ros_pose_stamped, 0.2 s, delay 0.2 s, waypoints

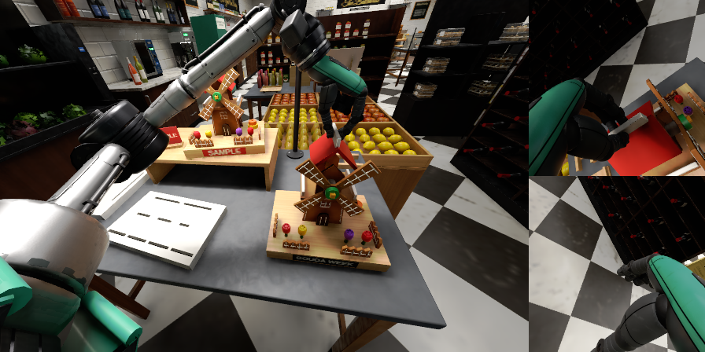R 278 -487 293, 1 0 -100, 78 -62 1, 96, tips 15 -12 123, 21 106 124, 4 106 125, -13 107 122, -28 104 102. L 521 56 288, 1 -1 -100, -24 97 -1, 3, tips 15 -38 124, 23 -56 125, 6 -55 125, -10 -42 56, -22 -42 50. Base. Head 25 30. Camera 155 38 451, 70 37 -62, 42 -91 -7
right_pose: {position: {x: 0.2782, y: -0.4873, z: 0.2934}, orientation: {x: 0.901, y: 0.434, z: 0.002, w: 0.002}}
right_gripper: {position: 0.0960}
right_thumb: {thumb_x: 0.0149, thumb_y: -0.0120, thumb_z: 0.1231}
right_index: {index_x: 0.0211, index_y: 0.1056, index_z: 0.1242}
right_middle: {middle_x: 0.0040, middle_y: 0.1063, middle_z: 0.1253}
right_ring: {ring_x: -0.0125, ring_y: 0.1067, ring_z: 0.1216}
right_little: {little_x: -0.0282, little_y: 0.1044, little_z: 0.1022}
left_pose: {position: {x: 0.5215, y: 0.0557, z: 0.2880}, orientation: {x: -0.123, y: 0.992, z: -0.004, w: 0.002}}
left_gripper: {position: 0.0029}
left_thumb: {thumb_x: 0.0148, thumb_y: -0.0375, thumb_z: 0.1244}
left_index: {index_x: 0.0233, index_y: -0.0556, index_z: 0.1251}
left_middle: {middle_x: 0.0056, middle_y: -0.0552, middle_z: 0.1249}
left_ring: {ring_x: -0.0100, ring_y: -0.0423, ring_z: 0.0561}
left_little: {little_x: -0.0219, little_y: -0.0418, little_z: 0.0505}
base: {forward: 0.0000, left: 0.0000, turn_left: 0.000}
head: {pan: 0.435, tilt: 0.517}

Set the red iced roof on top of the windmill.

right_pose: {position: {x: 0.2778, y: -0.4877, z: 0.2927}, orientation: {x: 0.901, y: 0.435, z: 0.000, w: 0.003}}
left_pose: {position: {x: 0.5198, y: 0.0554, z: 0.2815}, orientation: {x: -0.122, y: 0.993, z: -0.004, w: 0.003}}
left_gripper: {position: 0.0000}
left_thumb: {thumb_x: 0.0161, thumb_y: -0.0545, thumb_z: 0.1183}
left_index: {index_x: 0.0220, index_y: -0.0478, index_z: 0.1224}
left_middle: {middle_x: 0.0053, middle_y: -0.0477, middle_z: 0.1212}
left_ring: {ring_x: -0.0105, ring_y: -0.0417, ring_z: 0.0567}
left_little: {little_x: -0.0215, little_y: -0.0418, little_z: 0.0503}
base: {forward: 0.0002, left: 0.0004, turn_left: 0.000}
